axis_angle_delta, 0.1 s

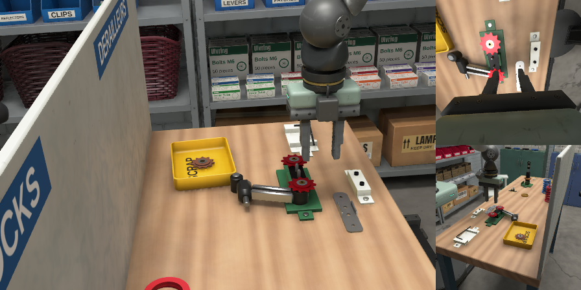R 484 14 88, 0 0 -100, -100 0 0, 40. Camera 662 825 529, 0 -89 -46, -100 4 -6

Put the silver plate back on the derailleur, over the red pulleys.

position: -2.2 3.6 -0.6; rotation: 0.41 0.88 0.25 0.2
